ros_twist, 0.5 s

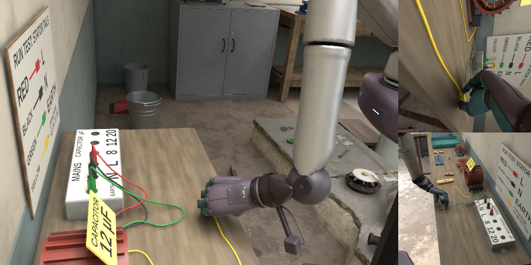R 490 224 12, 29 -65 -70, 94 35 6, 6, tips 12 31 125, 15 61 126, 6 43 74, -10 40 66, -22 39 59. Camera 492 869 509, 6 -90 -44, -99 -10 7

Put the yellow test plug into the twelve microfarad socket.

twist: {linear: {x: 0.002, y: -0.002, z: 0.000}, angular: {x: 0.00, y: 0.00, z: 0.00}}
gripper: {position: 0.000}
thumb: {thumb_x: 0.003, thumb_y: 0.034, thumb_z: -0.013}
index: {index_x: 0.006, index_y: -0.033, index_z: -0.016}
middle: {middle_x: 0.000, middle_y: 0.000, middle_z: -0.010}
ring: {ring_x: 0.000, ring_y: 0.000, ring_z: -0.009}
little: {little_x: 0.002, little_y: 0.000, little_z: -0.008}
